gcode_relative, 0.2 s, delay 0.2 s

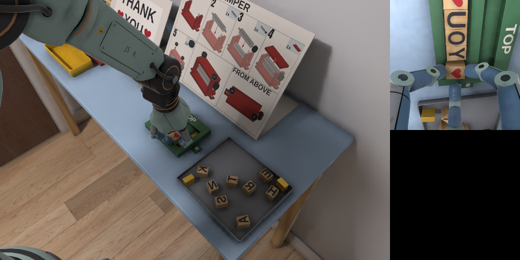R 437 70 43, 14 2 -99, 85 -52 11, 24, tips 0 -21 146, 19 12 146, -15 8 144. Base. Camera 158 -330 687, 40 47 -79, 74 -67 -3

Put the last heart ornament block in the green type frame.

G91 G1 X1.5 Y1.6 Z-2.3 A0.2 B2.4 C0.0 S9.3
